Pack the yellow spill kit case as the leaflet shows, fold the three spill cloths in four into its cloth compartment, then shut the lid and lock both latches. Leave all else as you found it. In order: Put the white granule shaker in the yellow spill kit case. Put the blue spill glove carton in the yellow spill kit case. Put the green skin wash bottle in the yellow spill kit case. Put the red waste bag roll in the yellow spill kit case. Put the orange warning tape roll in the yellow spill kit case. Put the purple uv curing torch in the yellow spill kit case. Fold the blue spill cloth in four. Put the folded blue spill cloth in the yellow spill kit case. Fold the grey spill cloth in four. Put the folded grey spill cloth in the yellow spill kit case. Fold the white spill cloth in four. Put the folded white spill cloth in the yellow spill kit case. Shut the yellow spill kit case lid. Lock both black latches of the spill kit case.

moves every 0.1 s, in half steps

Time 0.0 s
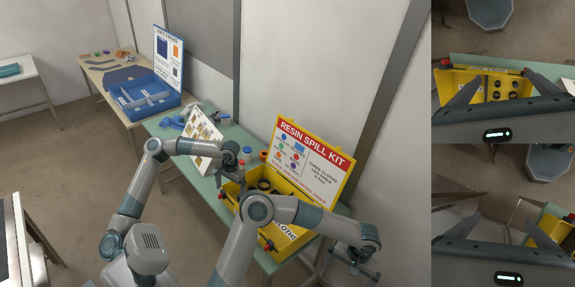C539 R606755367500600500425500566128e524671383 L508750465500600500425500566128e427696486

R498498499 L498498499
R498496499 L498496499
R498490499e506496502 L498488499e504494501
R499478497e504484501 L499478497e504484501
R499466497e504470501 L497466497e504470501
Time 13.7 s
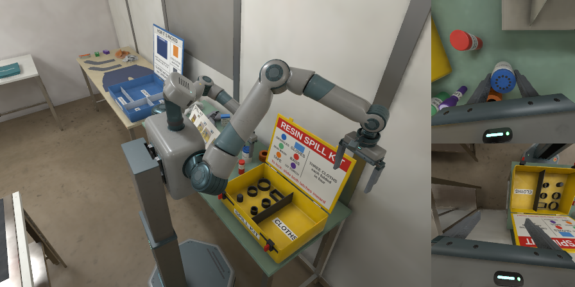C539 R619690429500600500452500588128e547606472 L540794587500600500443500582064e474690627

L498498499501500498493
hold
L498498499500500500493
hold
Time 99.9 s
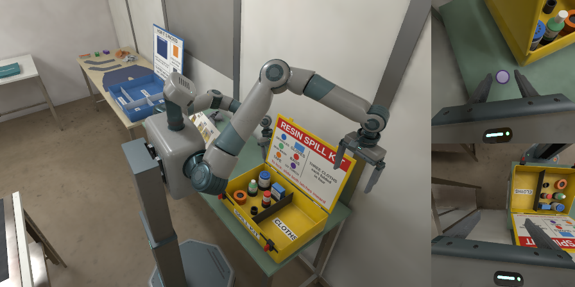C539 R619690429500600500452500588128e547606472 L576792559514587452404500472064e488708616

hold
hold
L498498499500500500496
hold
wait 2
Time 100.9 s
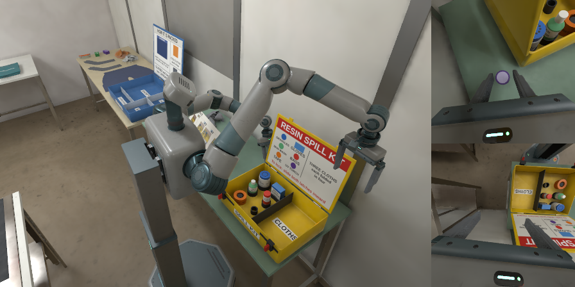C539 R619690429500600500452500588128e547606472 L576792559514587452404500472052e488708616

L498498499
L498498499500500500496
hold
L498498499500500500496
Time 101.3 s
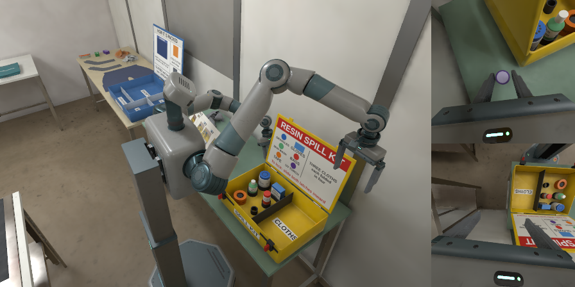C539 R619690429500600500452500588128e547606472 L576792559514586452404500472044e488708616

hold
L498498499500500500496
hold
L499498497500500500496
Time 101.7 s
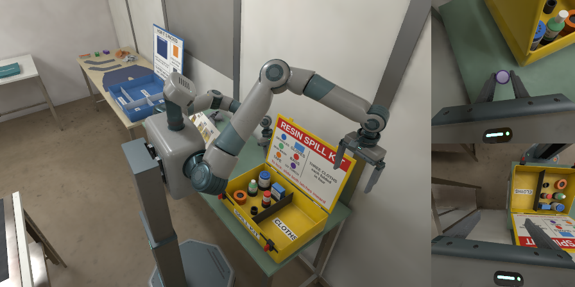C539 R619690429500600500452500588128e547606472 L576792559514586452404500472036e488708616

hold
L499498497500500500496
hold
L496498499501500498496
hold
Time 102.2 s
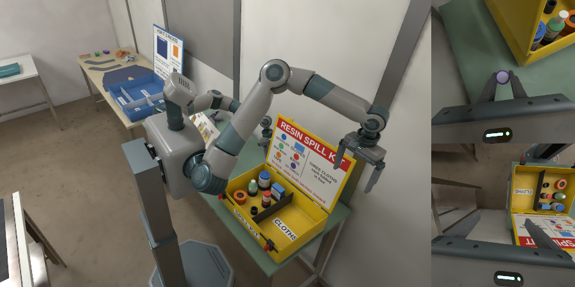C539 R619690429500600500452500588128e547606472 L576792559514586452404500472034e489708616

hold
hold
hold
L497490501
L497482503
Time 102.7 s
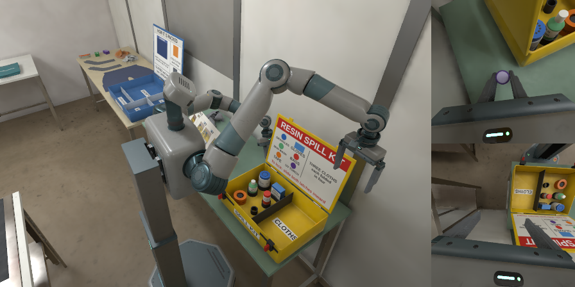C539 R619690429500600500452500588128e547606472 L576792559514586452404500472034e488708616

L497466509
L495450515e499468510
L493434521499498502500
L489422526
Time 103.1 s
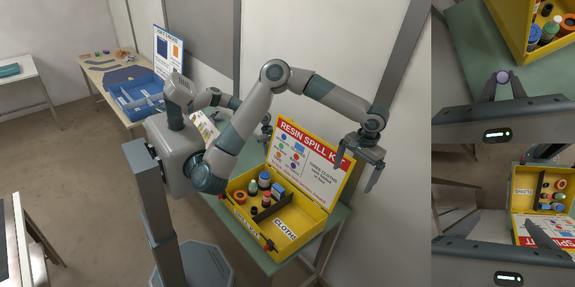C539 R619690429500600500452500588128e547605472 L575786561515586452404500472034e487703618

L485418526
L480414527
L471406528
L462398529
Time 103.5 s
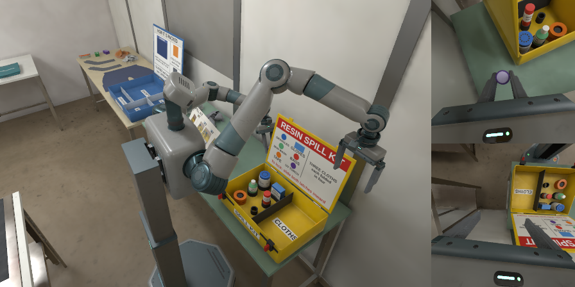C539 R619690429500600500452500588128e547605472 L573772566514587452404500471034e483696622

L451394525
L443394518
L431406497
L423420473e447454526
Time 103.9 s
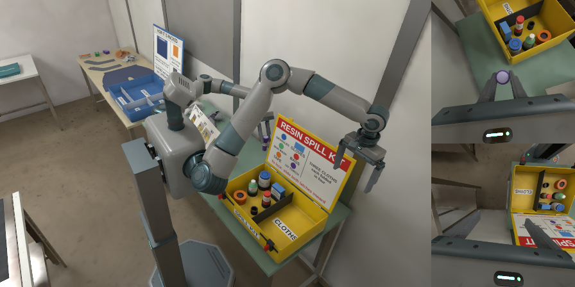C539 R619690429500600500452500588128e547605472 L564755570515587452404500471034e473687628

L416446443e457464519
L417466423
L418484408
L422488401
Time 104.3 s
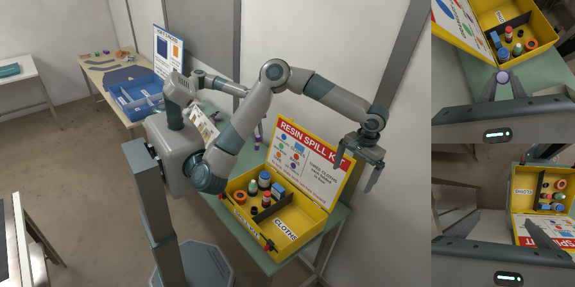C539 R619690429500600500452500588128e547605472 L551748559515587452404500471034e466682631

L428490397
L438492392e522490491
L457496386e550488479
L474498379
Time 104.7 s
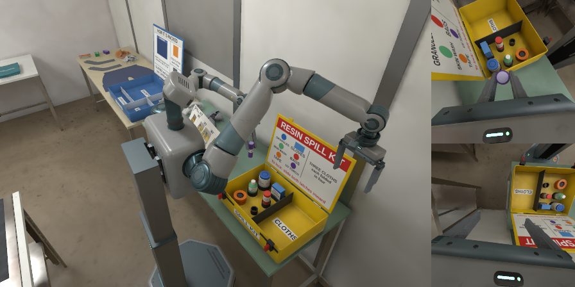C539 R619690429500600500452500588128e547605472 L540747542514587452404500471034e468680630

L490500376
L499502375
L503502374
L503502374500500500500e605496435
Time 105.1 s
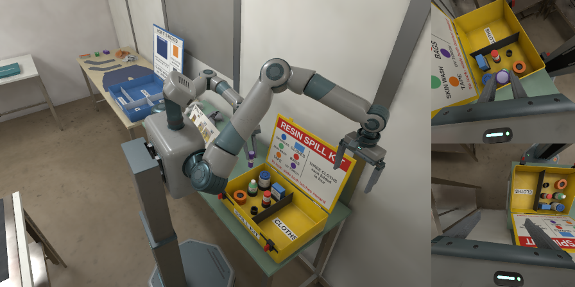C539 R619690429500600500452500588128e547605472 L540748522514587452404499471034e483679623

L503502374
L503502374
L503502376
L503504376
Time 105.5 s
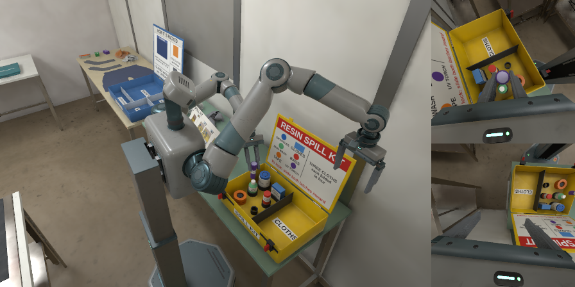C539 R619690429500600500452500588128e547605472 L541748501514587452404499471034e500679611

L503514380e588514410
L503526389
L500546415
L498560444
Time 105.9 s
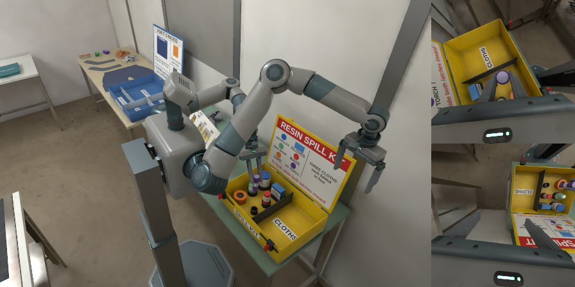C539 R619690428500600500452500588128e547605472 L542752483514587452404499471034e514682596

L497572473
L497576490e504558489
L496578499
L496578501
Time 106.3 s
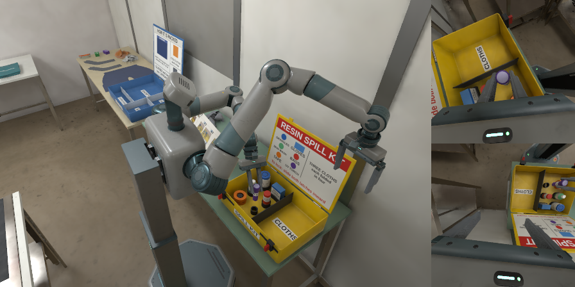C539 R619690429500600500452500588128e547606472 L542765479514587452404499471034e516692593

L496572501
L496564501
L497548501
L497532501
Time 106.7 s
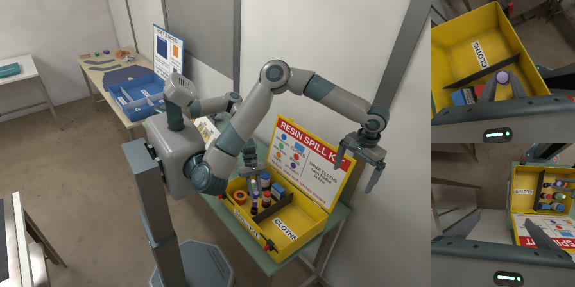C539 R619690428500600500452500588128e547606472 L542776479514587452404499471034e515701592

L497516501
hold
hold
hold
L498500499
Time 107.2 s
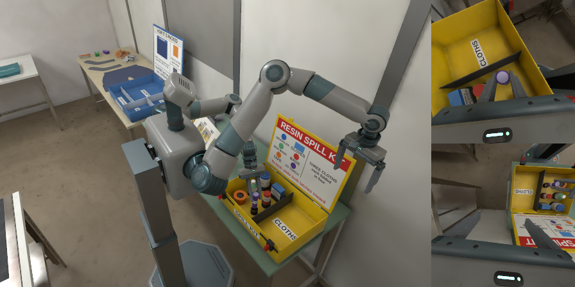C539 R619690429500600500452500588128e547606472 L542779479514587452404499471034e514703592

L496504499
L496510499
L496514499
L498518499e499506497
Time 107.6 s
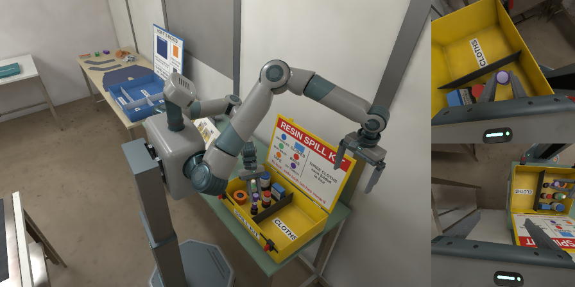C539 R619690429500600500452500588128e547606472 L542780479514587452404499471034e514704592

L498520499
L498520499
L498520499
L498520499
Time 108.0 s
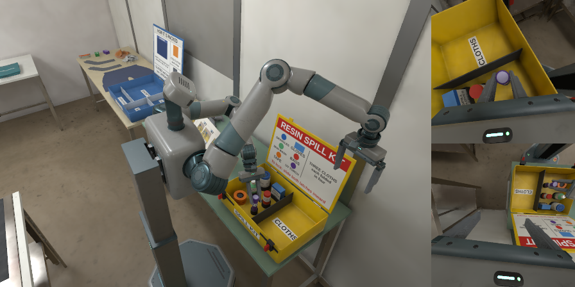C539 R619690429500600500452500588128e547605472 L542784479514587452404499471034e514706591

L496520501
L496522501
L497520501
L497520501
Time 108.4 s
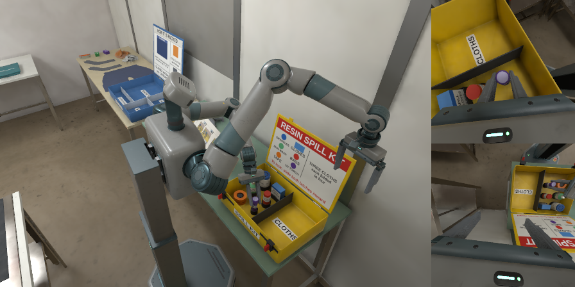C539 R619690429500600500452500588128e547605472 L542788479514587452404499471034e513709591

L498518499
L496514499
L498510499
hold
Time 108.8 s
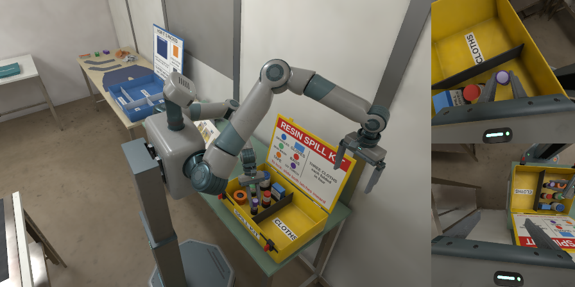C539 R619690429500600500452500588128e547605472 L542790479514587452404499471034e513711591

hold
hold
L497502501500500500518
hold
hold
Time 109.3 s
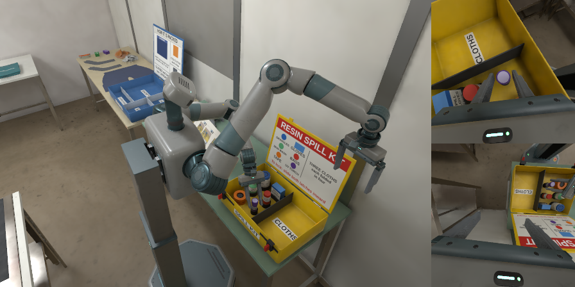C539 R619690429500600500452500588128e547605472 L542791479514587452404499471052e513711591

hold
hold
hold
hold
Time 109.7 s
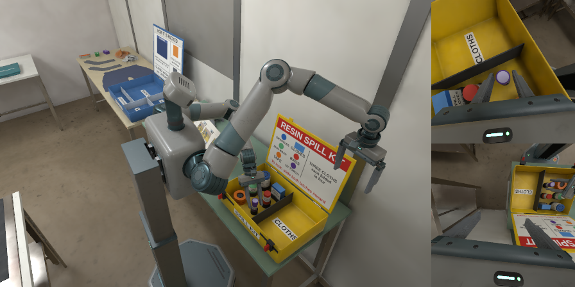C539 R619690428500600500452500588128e547605472 L542791479514587452404499471052e513711591

hold
L497492503
L496484505
L494468513
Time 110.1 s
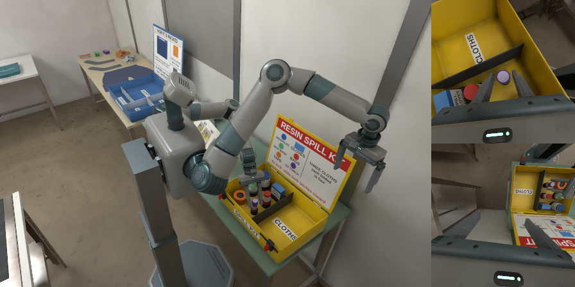C539 R619690429500600500452500588128e547605472 L542789480514587452404499471052e512711591

L492454518e498462518
L490440524e497444528
L488430528e494438530
L487422531
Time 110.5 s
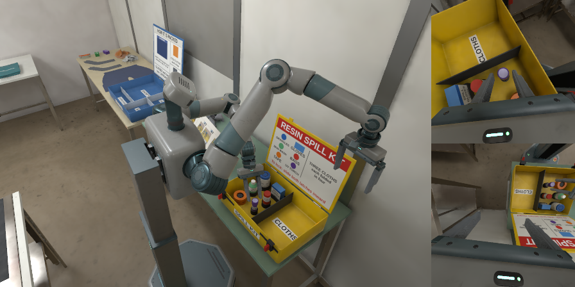C539 R619690429500600500452500588128e547605472 L541780484514587452404499471052e512703595

L486420535503502499500
L482418545506508500500
L477414555511516499500
L473412567515522501500
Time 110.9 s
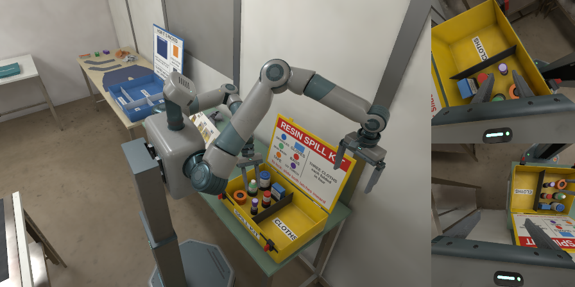C539 R619690429500600500452500588128e547605472 L538766491512588455403501476052e509691601

L470412574516526501500e472388533
L467412577520528503500
L468412580520530503500
L468412580520530503500
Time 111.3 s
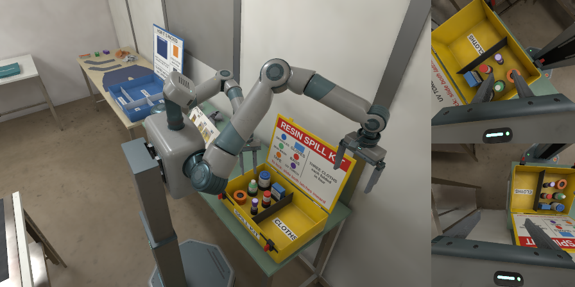C539 R619690429500600500452500588128e547605472 L533752504505593463400502491052e505673607

L467412582520530503508
L467414584520530503500
L468416586521530501500
L469424591520534498500
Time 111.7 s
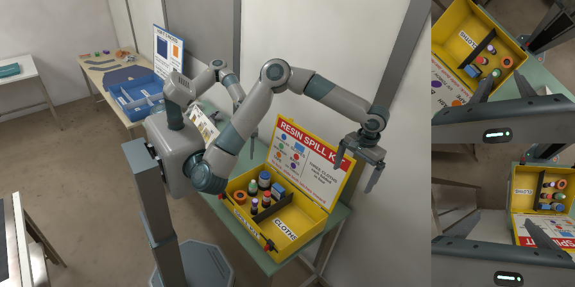C539 R619690429500600500452500588128e547605472 L528738518499596473400501509060e496660612

L468428593516536497500e433450534
L469436597515538494500
L468438599515540494500
L468438599515540494500
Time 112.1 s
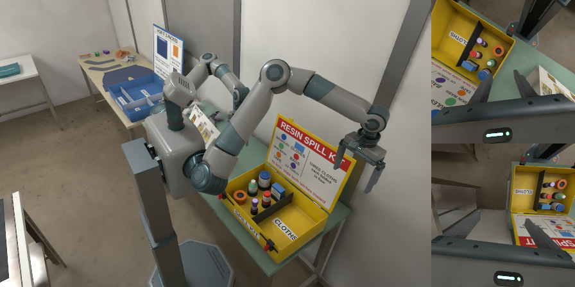C539 R619690429500600500452500588128e547605472 L524727534497598482405503530060e484653618

L470438600517540495500
L470440598517540495500e426476531
L470440598517540495500e424478529
L470440598515540494500e421482528
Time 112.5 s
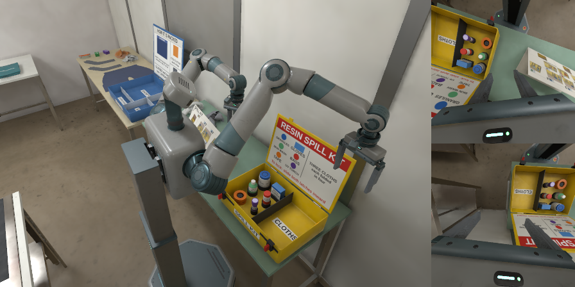C539 R619690429500600500452500588128e547605472 L519718550497600491414503551060e471649624

L471440596515540494500
L473444590513536494500
L477452579513532494500
L482464557510524497500
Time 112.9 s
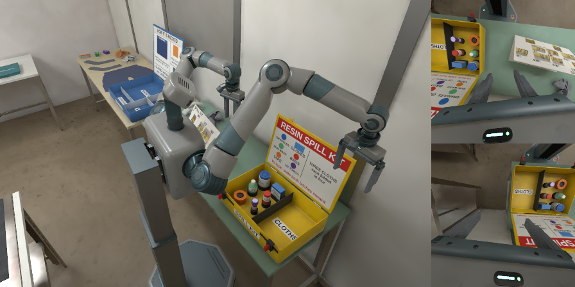C539 R619690429500600500452500588128e547606472 L515709565500600498426502568060e458647628

L487474538507516498500
L493486519
hold
hold
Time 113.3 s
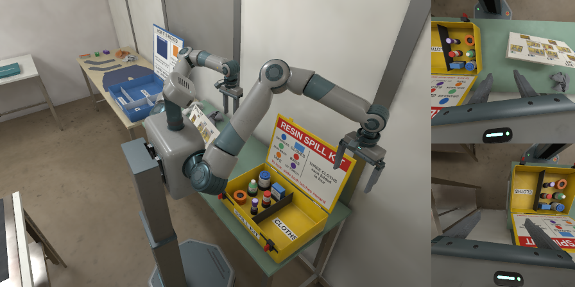C539 R619690429500600500452500588128e547606472 L514707569500600499430501571060e454648629

hold
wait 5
B500501500
L498498495 B499505500
B498511501
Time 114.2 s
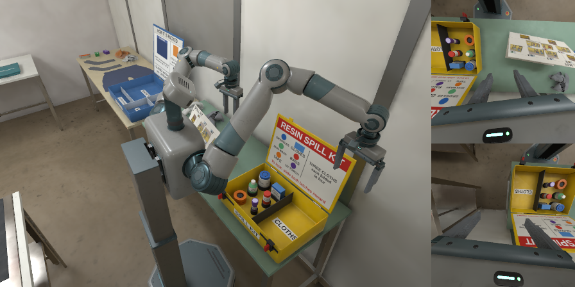C539 R619690429500600500452500588128e547606472 L514707569500600500430500571060e454648629

L496500499 B496517501
L494500504501500498500 B495522502
B493528502
B492534503
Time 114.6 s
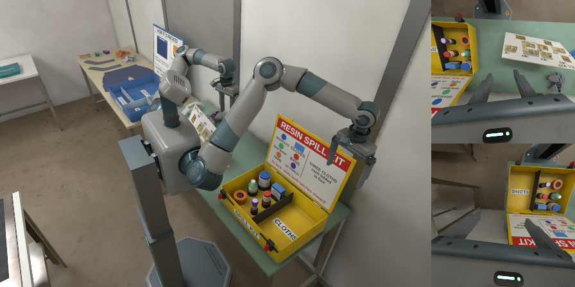C539 R613690436500600500452500588128e541605479 L507707576500600500430500571060e448647636

L496498501 B491539503
B490544504
B489548504
B488553504
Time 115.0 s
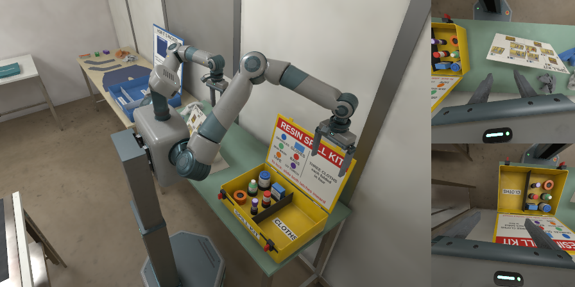C539 R601690451500600500451500587128e529606494 L494707590501600500429500570060e434647649

B487557504
B486561505
B485564505
B484567506
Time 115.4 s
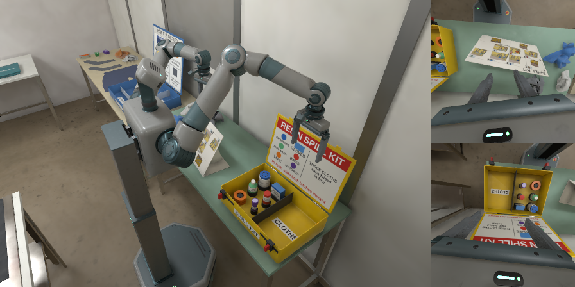C539 R585690472500600500450500586128e512606513 L476707609501600500428500569060e415647668

B484570506
B484572506
B483573506
B482575506
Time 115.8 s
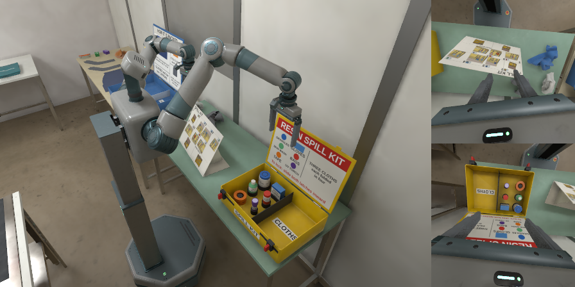C539 R565690497500600500448500586128e491606537 L454707632501600500427500568060e392647690

B482576506
B483576506
B483576506
B483576506
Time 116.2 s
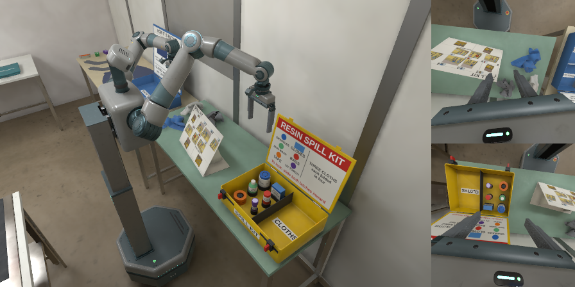C539 R543690523500600500447500585128e469606562 L429707656501600500426500567060e366647713

B482575506
B483573506
B483571506
B484569505
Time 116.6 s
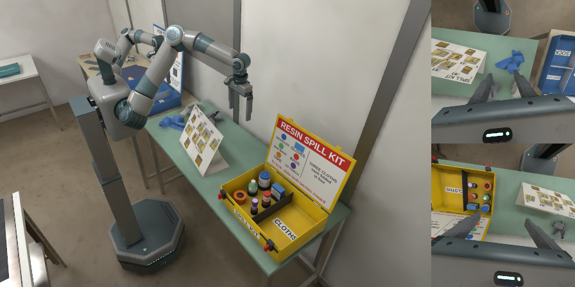C539 R521690548500600500445500584128e446606585 L405707679501600500425500566060e342647735

B484566505
B486563505
B487560505
B487556505
